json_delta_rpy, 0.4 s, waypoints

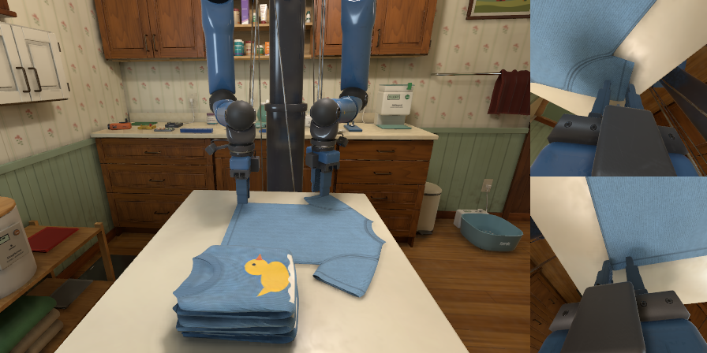R 371 -100 870, 0 0 -100, 100 2 0, 27. L 304 117 871, 0 0 -100, -84 -54 0, 29. Base. Camera 1073 35 1180, -94 -10 -33, -10 99 -1

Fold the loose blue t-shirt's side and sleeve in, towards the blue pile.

{"right": {"position": {"x": 1.6, "y": -0.2, "z": -10.6}, "rotation": {"roll": 0.0, "pitch": -0.1, "yaw": 0.0}}, "left": {"position": {"x": 0.3, "y": 0.1, "z": -15.8}}, "base": {"forward": 0.0, "left": 0.1, "turn_left": 0.0}}
